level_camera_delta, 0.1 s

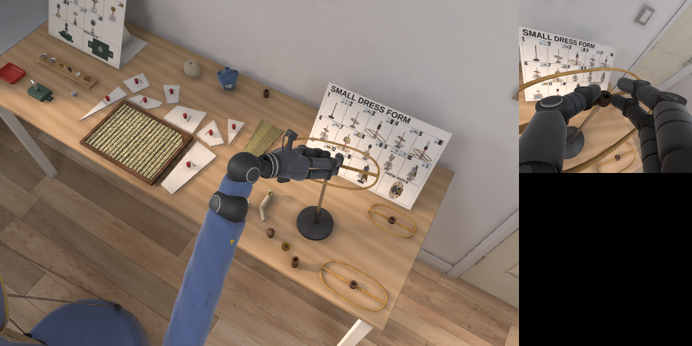R 178 930 621, 80 44 40, 57 -36 -74, 19, tips 0 -18 179, 15 26 178, -15 20 182. Base. Camera 2087, 0 85 53, 100 0 0

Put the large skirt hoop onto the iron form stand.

R500505499500500500485t500506498i500499500m500488496
